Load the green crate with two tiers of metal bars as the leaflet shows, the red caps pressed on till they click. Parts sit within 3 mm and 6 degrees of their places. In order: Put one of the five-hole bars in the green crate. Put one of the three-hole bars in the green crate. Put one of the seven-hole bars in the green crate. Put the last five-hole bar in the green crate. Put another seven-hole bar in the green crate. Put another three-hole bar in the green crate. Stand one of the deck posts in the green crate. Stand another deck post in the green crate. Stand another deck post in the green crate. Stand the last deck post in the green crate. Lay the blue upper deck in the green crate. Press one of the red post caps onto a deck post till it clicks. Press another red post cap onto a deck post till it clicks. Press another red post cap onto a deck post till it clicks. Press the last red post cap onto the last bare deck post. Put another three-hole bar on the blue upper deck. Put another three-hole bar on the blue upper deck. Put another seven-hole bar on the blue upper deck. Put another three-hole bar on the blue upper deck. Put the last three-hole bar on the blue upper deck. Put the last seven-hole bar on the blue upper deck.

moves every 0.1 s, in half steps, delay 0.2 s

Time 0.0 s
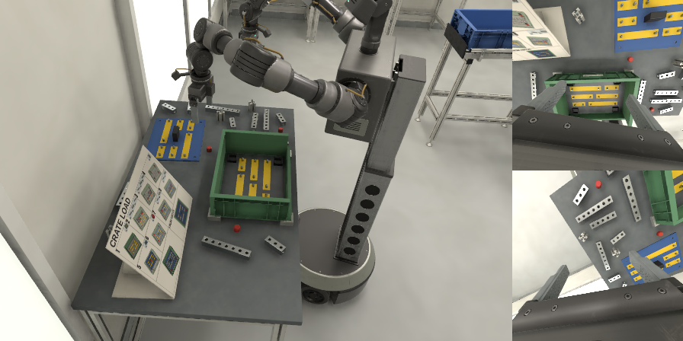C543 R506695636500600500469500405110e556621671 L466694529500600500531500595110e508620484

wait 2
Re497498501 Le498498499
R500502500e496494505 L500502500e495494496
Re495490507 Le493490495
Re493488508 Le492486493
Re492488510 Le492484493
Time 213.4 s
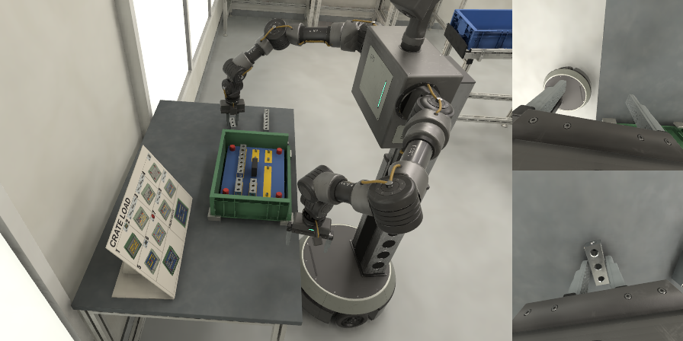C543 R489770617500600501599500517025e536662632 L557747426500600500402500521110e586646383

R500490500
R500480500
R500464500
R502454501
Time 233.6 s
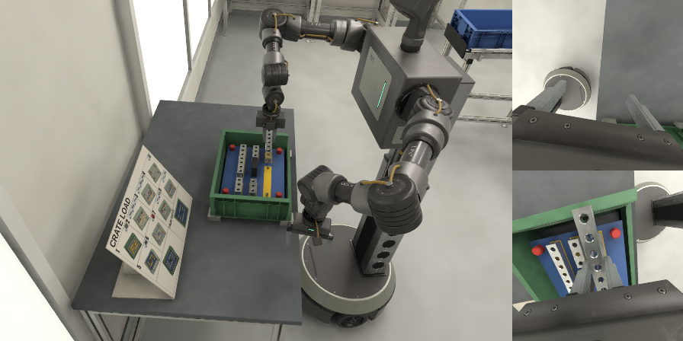C543 R528735538501600500600499495025e527640592 L557747426500600500402500521110e586646383

R500510394
R500512409
R500520426
R499538450
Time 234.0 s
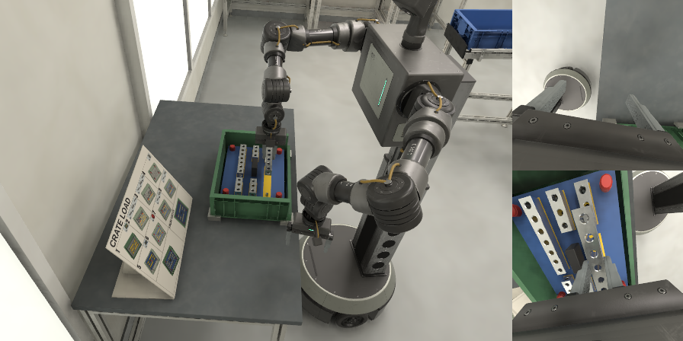C543 R528737515501600501600499494025e530644571 L557747426500600500402500521110e586645383

R499550470
R500550485
R498542495
R500532500
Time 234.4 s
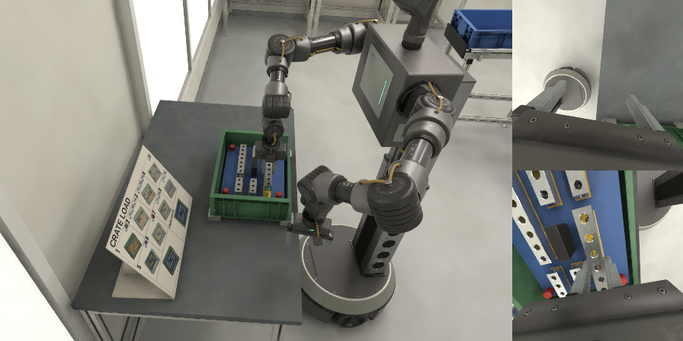C543 R528746507501600500600499494025e533651561 L557747426500600500402500521110e586645383

R500524500e503512499
R500520500e502506494
R500516500
R500508500
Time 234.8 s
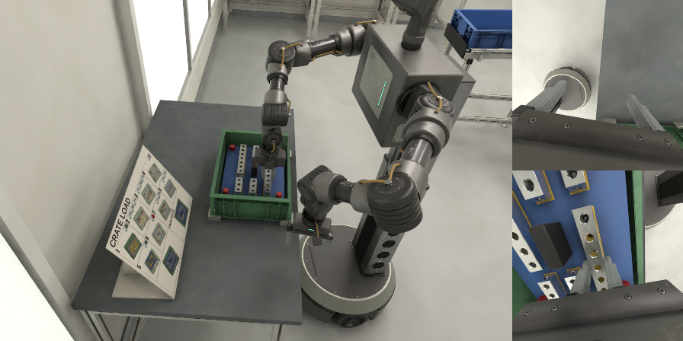C543 R528752507500600500600500494025e534654560 L556747426500600500402500521110e586646383

hold
hold
R500498500
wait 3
R500500500500500500515
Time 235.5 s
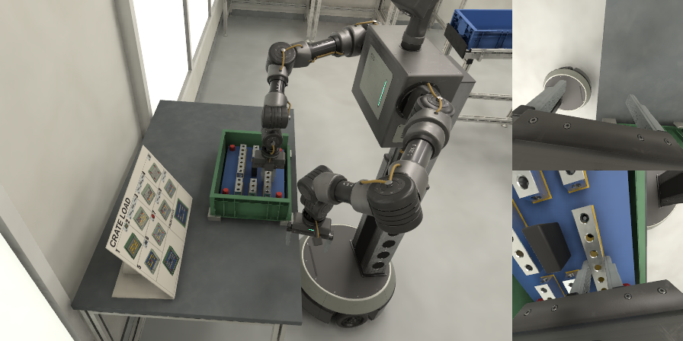C543 R528753507500600500600500494025e534655560 L557747426500600500402500521110e586646383

R500500500500500500513
hold
hold
R501496503
R501488503
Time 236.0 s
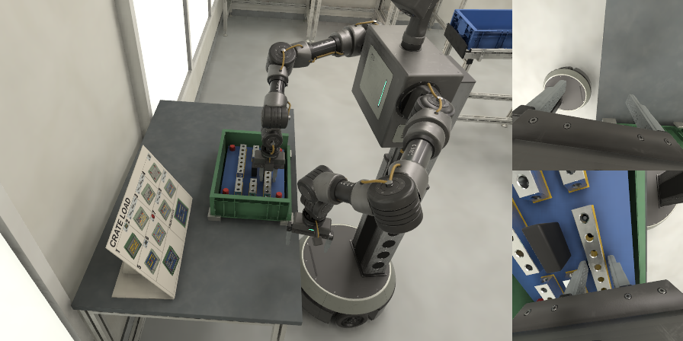C543 R528753507500600500600500494038e534655560 L557747426500600500402500521110e586646383

R498474504
R497454507
R494436515
R489426528
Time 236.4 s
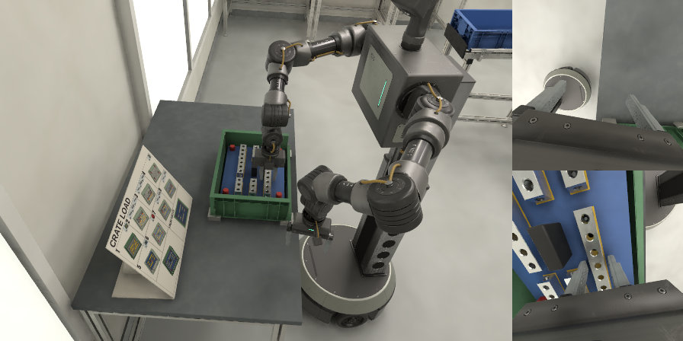C543 R528751507500600500600500494038e534653560 L557747426500600500402500521110e586646383

R484428543
R477438562500500500500e482448564
R468450578e486438572
R463458591e489438580
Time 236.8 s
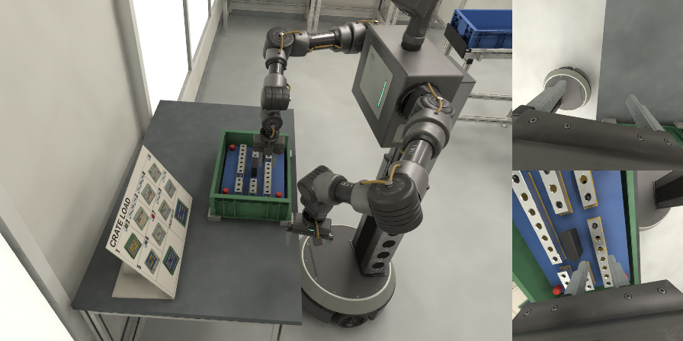C543 R525735514500600500600500494038e530641572 L557747426500600500402500521110e586646383

R461460596500500500540e492452589
R460460598500500500540e495466591
R462462599501500498540e501468589
R462462599501500498540e506466587
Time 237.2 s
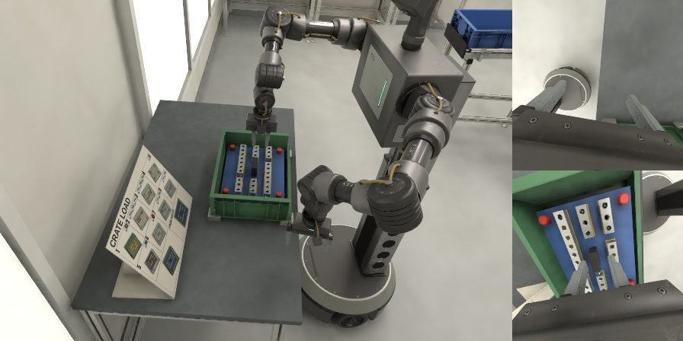C543 R517726533499600500600501494040e528630590 L557747426500600500402500521110e586646383

R464466589500500500540
R469470576500500500534
R475476561
R484484539
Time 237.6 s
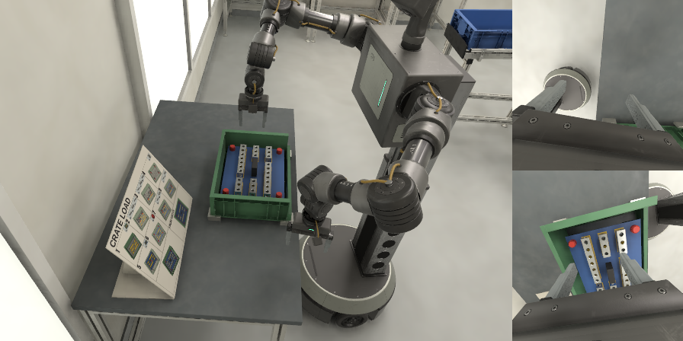C543 R510718553500600500600500494093e530624607 L557747426500600500402500521110e586646383

R491490522
hold
hold
hold
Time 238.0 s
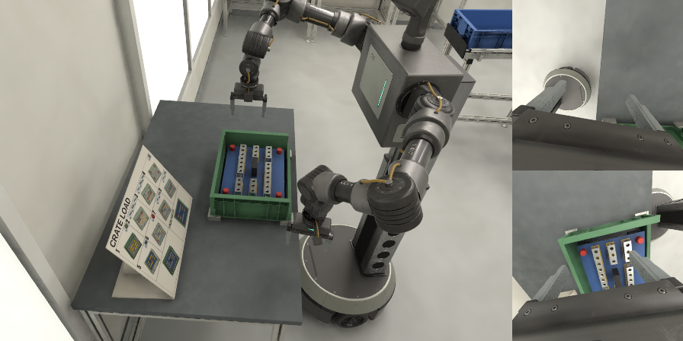C543 R507715561500600500600500494110e531623612 L557747426500600500402500521110e586646383

hold
hold
hold
hold
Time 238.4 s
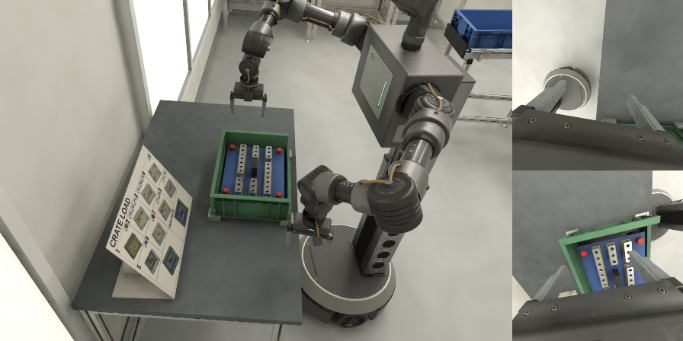C543 R507715560500600500600500494110e531623612 L557747426500600500402500521110e586646383

hold
hold
hold
hold
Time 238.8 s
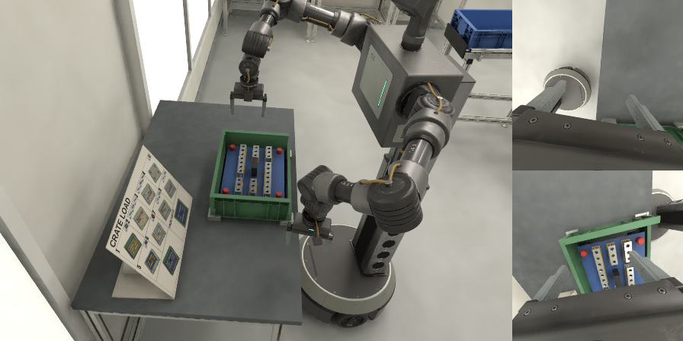C543 R507715560500600500600500494110e531623612 L557747426500600500402500521110e586646383

hold
hold
hold
hold
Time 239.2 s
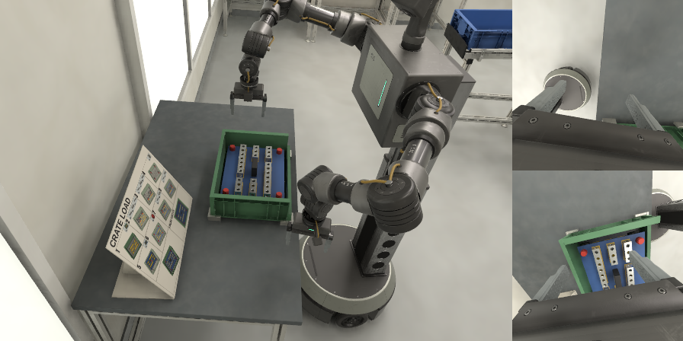C543 R507715560500600500600500494110e531623612 L557747426500600500402500521110e586646383

done
